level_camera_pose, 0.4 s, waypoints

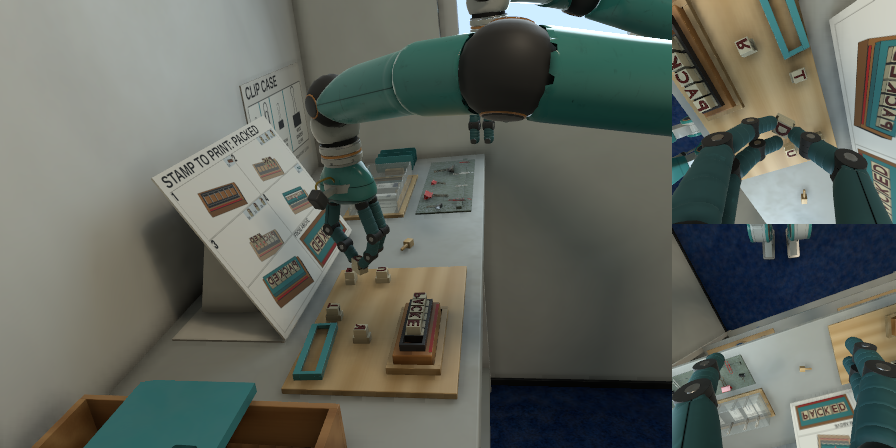R 241 224 988, 0 100 0, -50 0 -86, 126, tips 0 -75 146, 12 74 147, -12 74 147. L -17 351 806, 2 100 2, -79 1 61, 8, tips 0 13 144, 12 -15 147, -12 -8 145. Camera 446, -5 35 94, 99 15 0
R560556497500600500450500414126t500500500i500500500m500500500 L496588451502600502421501561008t500500500i500500500m500500500

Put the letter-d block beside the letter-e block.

L500588440507600500472502596000t500495497i500509497
